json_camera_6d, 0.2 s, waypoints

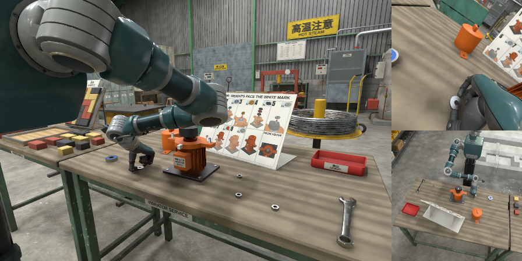R -220 155 868, -8 95 30, 55 -21 81, 17, tips 17 25 107, 17 69 108, 7 45 63, -10 43 56, -22 41 51. Base. Camera 1190, -4 -97 -23
{"arm": {"position": [-0.220, 0.155, 0.868], "rotation": [-0.834, -0.227, 0.503, 0.547, -0.214, 0.809], "gripper": 0.017, "thumb": [0.017, 0.025, 0.107], "index": [0.017, 0.069, 0.108], "middle": [0.007, 0.045, 0.063], "ring": [-0.010, 0.043, 0.056], "little": [-0.022, 0.041, 0.051]}, "base": [0.000, 0.000, 0.000]}

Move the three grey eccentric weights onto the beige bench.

{"arm": {"position": [-0.220, 0.154, 0.868], "rotation": [-0.834, -0.228, 0.503, 0.547, -0.215, 0.809], "gripper": 0.021, "thumb": [0.016, 0.021, 0.107], "index": [0.017, 0.071, 0.108], "middle": [0.007, 0.044, 0.069], "ring": [-0.010, 0.042, 0.060], "little": [-0.022, 0.040, 0.054]}, "base": [0.000, 0.000, 0.000]}
